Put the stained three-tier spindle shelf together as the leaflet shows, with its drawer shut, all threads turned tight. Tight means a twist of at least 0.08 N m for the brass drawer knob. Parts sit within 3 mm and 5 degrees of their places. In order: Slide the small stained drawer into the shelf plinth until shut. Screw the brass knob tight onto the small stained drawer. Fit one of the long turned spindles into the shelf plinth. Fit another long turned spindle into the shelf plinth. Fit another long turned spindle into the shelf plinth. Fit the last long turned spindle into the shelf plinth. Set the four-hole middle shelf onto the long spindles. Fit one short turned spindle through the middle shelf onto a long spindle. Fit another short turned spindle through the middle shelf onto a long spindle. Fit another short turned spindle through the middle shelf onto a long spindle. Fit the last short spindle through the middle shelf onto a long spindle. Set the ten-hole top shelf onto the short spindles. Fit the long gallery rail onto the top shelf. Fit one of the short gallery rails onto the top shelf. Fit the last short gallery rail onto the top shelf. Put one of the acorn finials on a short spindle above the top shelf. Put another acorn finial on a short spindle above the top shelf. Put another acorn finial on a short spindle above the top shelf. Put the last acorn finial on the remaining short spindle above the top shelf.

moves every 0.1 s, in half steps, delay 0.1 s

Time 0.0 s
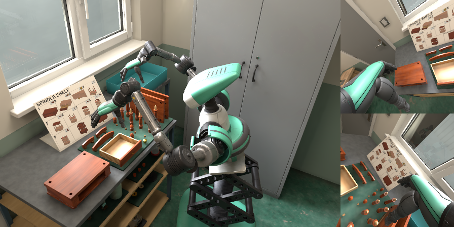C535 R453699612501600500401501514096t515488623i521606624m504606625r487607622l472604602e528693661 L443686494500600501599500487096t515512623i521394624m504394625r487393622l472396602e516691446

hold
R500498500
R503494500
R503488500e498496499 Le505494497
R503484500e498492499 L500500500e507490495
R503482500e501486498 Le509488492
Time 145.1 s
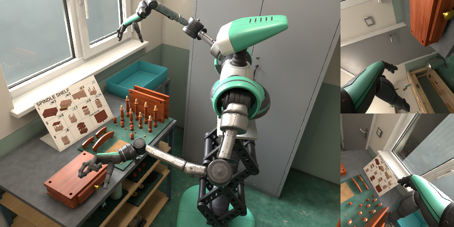C535 R454639612501600500401501514096t515488623i521606624m504606625r487607622l472604602e537633652 L434716441459538417591507459096t515512623i523397625m505399625r490460566l479461560e554701441

hold
Lm500499500 B499501496
B498502490
B496503482
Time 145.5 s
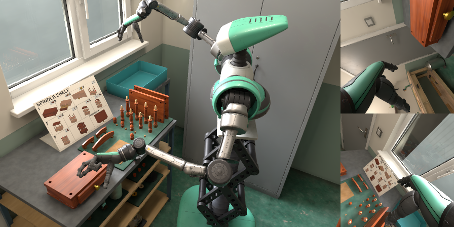C535 R454639613501600500401501515096t515488623i521606624m504606625r487607622l472604602e539633652 L433716442458538418590507457096t515513623i524395625m506394625r490460566l479461560e553701441

B494504474
B492505466
B491507458
B490508451
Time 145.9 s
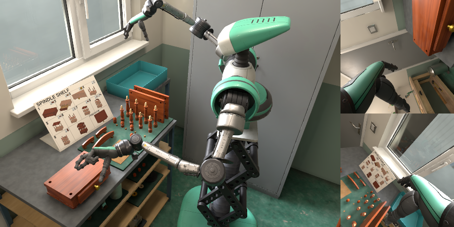C535 R462639621501600500402501522096t515488623i521606624m504606625r487607622l472604602e547633653 L427716452452538421587507451096t515513623i524395625m506394625r490460566l479461560e548701441

B488509445
B487510439
B486511433
B485512428
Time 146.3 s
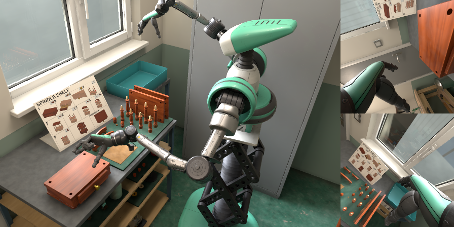C535 R482639638501600500408501540096t515488623i521606624m504606625r487607622l472604602e573633653 L416716478438538431576507435096t515513623i524395625m506394625r490460566l479461560e532701445

B484513424
B483514420
B483514417
B482515415
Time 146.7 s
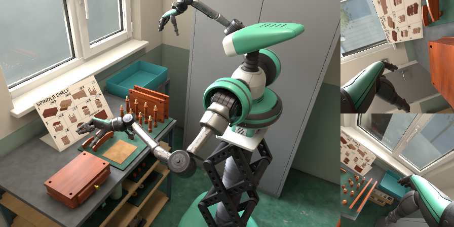C535 R506639650501600500418501557096t515488623i521606624m504606625r487607622l472604602e595633649 L410716507426538445562507422096t515513623i524395625m506394625r490460566l479461560e520701451

B482515413
B481515412
B482515411
B482515412
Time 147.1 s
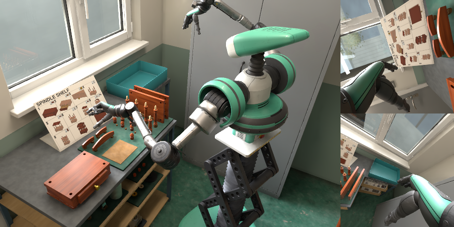C535 R540639659501600499435501576096t515488623i521606624m504606625r487607622l472604602e625633636 L411716545414538465541507409096t515513623i524395625m506394625r490460566l479461560e503701463

B482515413
B482515416
B483514418
B484513421
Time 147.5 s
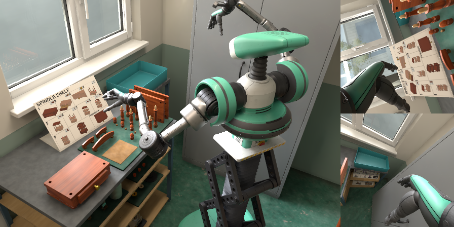C535 R574639660500600499455501590096t515488623i521606624m504606625r487607622l472604602e651633616 L421716580408538487517507402096t515513623i524395625m506394625r490460566l479461560e490701479

B484512425
B485512431
B486511436
B488510441
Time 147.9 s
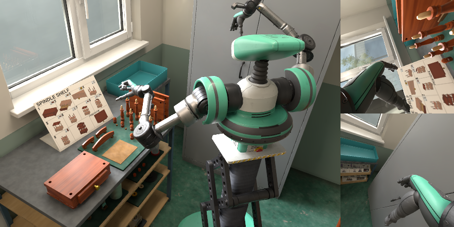C535 R605639653500600499477501597096t515488623i521606624m504606625r487607622l472604602e672633589 L438715610408538508494507400096t515513623i524395625m506394625r490460566l479461560e481701498

B489508448
B490507455
B491506462
B493505469
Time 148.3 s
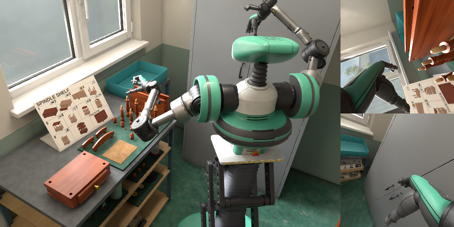C535 R621639646500600499489501599096t515488623i521606624m504606625r487607622l472604602e679633576 L450716625410538520482507402096t515513623i524395625m506394625r490460566l479461560e479701507

B495504477
B497503484
hold
hold
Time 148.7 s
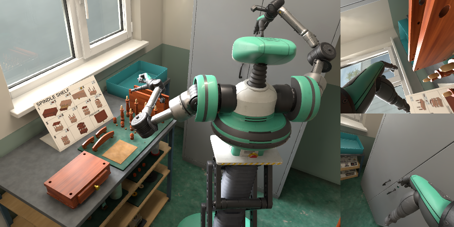C535 R628639642500600499496501600096t515488623i521606624m504606625r487607622l472604602e683633567 L456716631411538525475507403096t515513623i524395625m506394625r490460566l479461560e478701513

hold
hold
hold
hold
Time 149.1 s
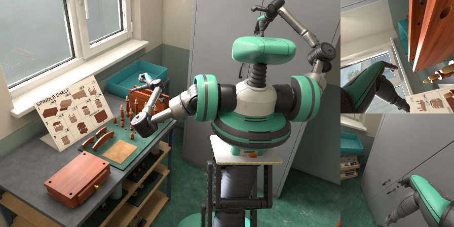C535 R628639642500600499496501600096t515488623i521606624m504606625r487607622l472604602e683633567 L456716631411538525475507403096t515513623i524395625m506394625r490460566l479461560e478701513

hold
hold
hold
L499500502500498497500t500498500i500502500m500502500
L497500500501496493500t500493502i500508501m500508500
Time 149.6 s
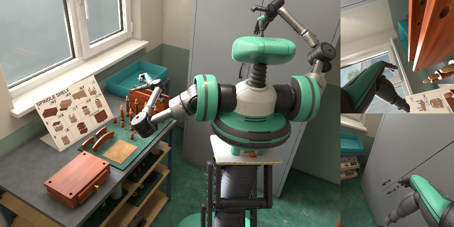C535 R628639642500600499496501600096t515488623i521606624m504606625r487607622l472604602e683633567 L456716631411538525476507403096t515512623i524396625m506394625r490460566l479461560e478701513

L493500502501492486500t500488501i500511500m500512500
L488500503500490477500t500485501m500512500
L483500505503486471500t500489500i500503498m500512500
L482500506504484467500t500490500i500506499m500512500
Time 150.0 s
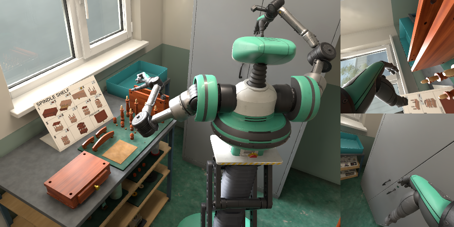C535 R628639642500600499496501600096t515488623i521606624m504606625r487607622l472604602e683633567 L454716632415549520482510402075t515498625i523408626m506407625r490460566l479461560e478701515

L482502506502484466500t500488500i500512500m500512500
L481500505502484466500t500489500i500512500m500512500
L481502505502484466500t500490500i500512500m500507500
L481502505502484466500t500497500i500505500m500505500
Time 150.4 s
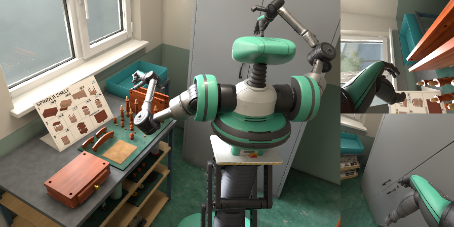C535 R628639642500600499496501600096t515488623i521606624m504606625r487607622l472604602e683633567 L451718633428568512497514401048t515485625i523420625m506423625r490460566l479461560e480702519

L479502507502484466500t500498500i500505500m500503500
L479504504502482466500t500501500i500501500m500501500
L479502504502482466500t501491498i500505499m500504499r500500499l500500499
L479502504504484467500t500498500i500501500m500501500r500501500l500500499
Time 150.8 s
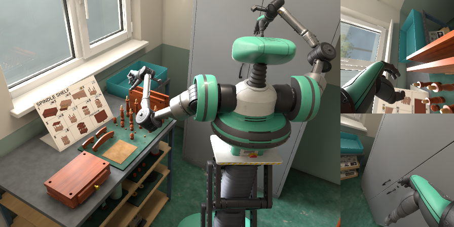C535 R628639642500600499496501600096t515488623i521606624m504606625r487607622l472604602e683633567 L448719633446584505513514402041t515482625i523426625m506426625r490460566l479461560e482702525

L478504505504484467500t500494499i500503500m500503500r500500499
L478504505502484466500t500502501i500499501m500499501r500500501l500500501
L479504504502484466500i500499500
L479504504504484467500
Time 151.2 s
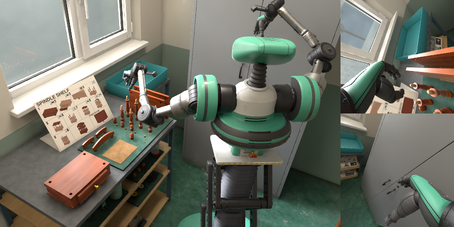C535 R628639642500600499496501600096t515488623i521606624m504606625r487607622l472604602e683633567 L444720634468595501527510404035t515478624i523428626m506428625r490460566l479461560e483701531

L479508504502484468500
L480514502501484470500r500500499
L485526503503486474500
L488538503502490478500
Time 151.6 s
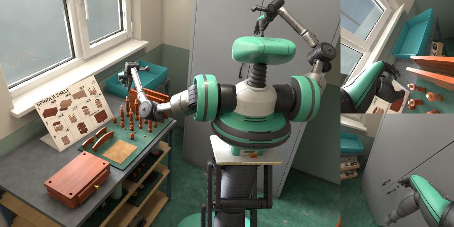C535 R628639642500600499496501600096t515488623i521606624m504606625r487607622l472604602e683633567 L441724635492600500540503409038t515479625i523427625m506427626r490460566l478461560e485698538

L489544501501494486500
L493544499502496491500
L498538499501496496500
L498526499
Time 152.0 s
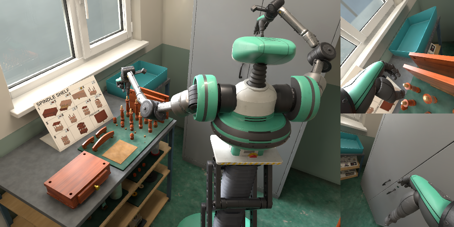C535 R628639642500600499496501600096t515488623i521606624m504606625r487607622l472604602e683633567 L440733636500600500544500410038t515479625i523427625m506427626r490460566l478461560e486698539

L500512500
L500504500
hold
hold
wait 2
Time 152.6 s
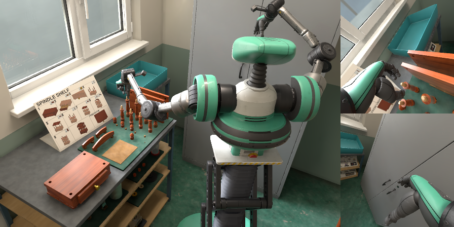C535 R628639642500600499496501600096t515488623i521606624m504606625r487607622l472604602e683633567 L440735636500600500544500410038t515479625i523427625m506427626r490460566l478461560e487699539

hold
L501508498
L505520497
L505538497
L504546498
L501542498
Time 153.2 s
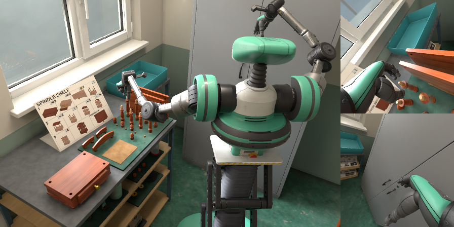C535 R628639642500600499496501600096t515488623i521606624m504606625r487607622l472604602e683633567 L440740635500600500544500410038t515479625i523427625m506427626r490460566l478461560e488701538

L500528500
L500514500
hold
hold
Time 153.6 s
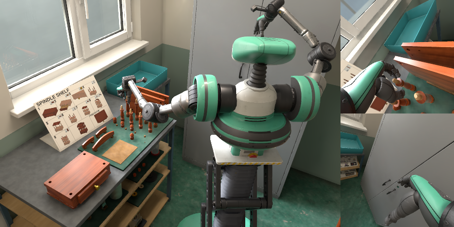C535 R628639642500600499496501600096t515488623i521606624m504606625r487607622l472604602e683633567 L440745635500600500544500410038t515479625i523427625m506427626r490460566l478461560e488701538

hold
Lt499496500i499502500m499502500
Lt500491499i499504499m499504499
Lt500490498i500504499m499504499
Lt501490498i500504499m499504499
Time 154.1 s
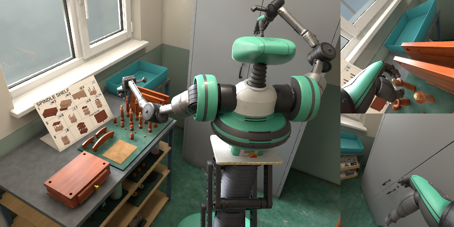C535 R628639642500600499496501600096t515488623i521606624m504606625r487607622l472604602e683633567 L440745635500600500544500410029t515474624i523430625m505430625r490460566l478461560e488702538

Lt502491498i500504499m499504499
Lt502491498i500504499m499504499
Lt501490497i500504499m500504499
Lm500504498
